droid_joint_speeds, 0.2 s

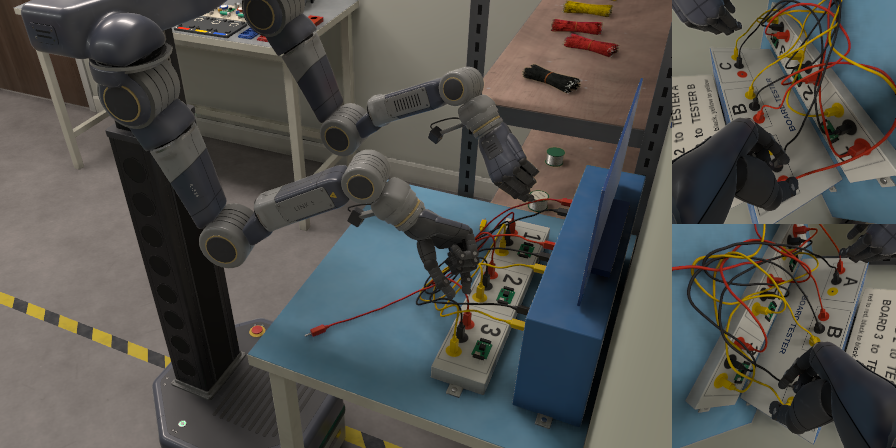R joints -8 28 -2 90 -1 -69 -71, 617 -150 144, 56 -50 -66, 49 84 -22, 8, tips 15 30 124, 15 63 126, 6 44 74, -10 40 66, -22 39 59. L joints 1 35 -4 82 16 -71 -86, 650 165 151, 62 36 -69, -32 93 20, 8, tips 15 -30 124, 15 -64 126, 6 -43 74, -10 -40 66, -21 -39 60. Torso joints 613. Base. Camera 850 -964 896, -39 70 -59, 89 45 -5

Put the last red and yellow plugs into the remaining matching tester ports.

[-0.25, -0.34, -0.02, 0.32, -0.75, 0.03, 0.93, 0.92, 0.000, 0.000, 0.000, 0.000, 0.000, 0.000, 0.000, 0.000, 0.000, 0.000, 0.000, 0.000, 0.000, 0.000, 0.000, -0.12, -0.26, 0.01, 0.32, -0.47, 0.07, 0.61, 0.92, 0.000, 0.000, 0.000, 0.000, 0.000, 0.000, 0.000, 0.000, 0.000, 0.000, 0.000, 0.000, 0.000, 0.000, 0.000, 0.000, 0.000, 0.000, 0.00]
